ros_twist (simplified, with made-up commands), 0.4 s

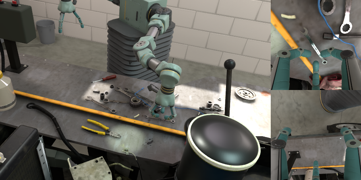R 508 -106 207, 0 0 -100, 0 100 0, 142, tips 0 -82 147, 71 41 147, -71 41 147. L 454 654 29, 0 0 -100, -79 -61 0, 28, tips 0 22 133, 19 -11 133, -20 -11 133. Camera 1146 1161 796, -56 -57 -60, -75 65 9

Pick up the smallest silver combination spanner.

right_twist: {linear: {x: 0.000, y: 0.000, z: 0.000}, angular: {x: 0.00, y: 0.00, z: 0.00}}
right_gripper: {position: 0.142}
right_thumb: {thumb_x: 0.000, thumb_y: 0.000, thumb_z: 0.000}
right_index: {index_x: 0.000, index_y: 0.000, index_z: 0.000}
right_middle: {middle_x: 0.000, middle_y: 0.000, middle_z: 0.000}
left_twist: {linear: {x: 0.001, y: -0.003, z: -0.043}, angular: {x: 0.00, y: 0.00, z: 0.00}}
left_gripper: {position: 0.028}
left_thumb: {thumb_x: 0.000, thumb_y: 0.000, thumb_z: 0.000}
left_index: {index_x: 0.000, index_y: 0.000, index_z: 0.000}
left_middle: {middle_x: 0.000, middle_y: 0.000, middle_z: 0.000}
